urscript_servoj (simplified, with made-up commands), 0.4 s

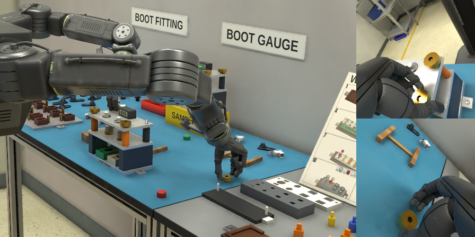R joints 99 50 -124 97 55 -38 64, 589 -241 20, 0 0 -100, 99 11 0, 37, tips 13 15 105, 20 65 106, 5 64 105, -9 34 55, -18 33 50. L joints 98 39 -101 96 133 -75 -80, 444 88 139, 0 0 -100, 63 78 0, 22, tips 25 -22 104, 21 -58 105, 5 -56 105, -7 -34 48, -18 -35 43. Torso joints 653. Base. Camera -308 -1333 549, 54 80 -27, 83 -55 4
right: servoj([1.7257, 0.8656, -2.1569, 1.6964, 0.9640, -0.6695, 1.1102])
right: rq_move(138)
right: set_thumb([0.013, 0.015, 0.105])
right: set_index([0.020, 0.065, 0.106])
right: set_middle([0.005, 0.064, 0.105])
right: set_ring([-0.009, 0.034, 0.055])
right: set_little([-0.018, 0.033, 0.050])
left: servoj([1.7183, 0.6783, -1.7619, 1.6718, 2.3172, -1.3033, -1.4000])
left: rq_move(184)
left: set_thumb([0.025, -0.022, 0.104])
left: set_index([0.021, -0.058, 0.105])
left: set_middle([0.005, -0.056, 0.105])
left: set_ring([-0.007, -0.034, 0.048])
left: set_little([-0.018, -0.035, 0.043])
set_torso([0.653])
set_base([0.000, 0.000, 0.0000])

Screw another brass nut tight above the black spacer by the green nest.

right: servoj([1.7082, 0.8634, -2.1550, 1.6901, 0.9436, -0.6617, 1.1235])
right: rq_move(182)
right: set_thumb([0.013, 0.019, 0.105])
right: set_index([0.020, 0.055, 0.106])
right: set_middle([0.005, 0.056, 0.105])
right: set_little([-0.018, 0.033, 0.049])
left: servoj([1.7421, 0.6789, -1.7632, 1.6726, 2.3338, -1.3147, -1.3941])
left: rq_move(131)
left: set_thumb([0.014, -0.014, 0.105])
left: set_index([0.020, -0.064, 0.106])
left: set_middle([0.006, -0.066, 0.105])
left: set_ring([-0.008, -0.035, 0.053])
left: set_little([-0.017, -0.032, 0.048])
set_base([0.000, 0.000, -0.0001])
